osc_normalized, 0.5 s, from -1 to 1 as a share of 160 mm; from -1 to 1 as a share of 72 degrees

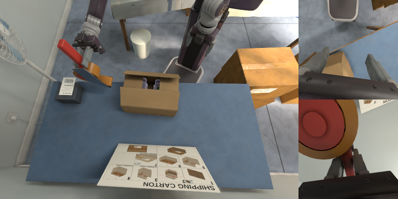R 706 -304 345, 91 41 0, -40 90 17, 26. L 337 65 267, -5 2 -100, 13 99 1, 92. Base. Camera 849 106 825, -29 -19 -94, -50 87 -2

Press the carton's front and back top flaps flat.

[0.001, -0.007, 0.001, 0.000, 0.000, 0.000, 0.99, 0.222, -0.032, 0.081, -0.115, 0.011, -0.344, -0.95, -0.001, 0.001, 0.000]
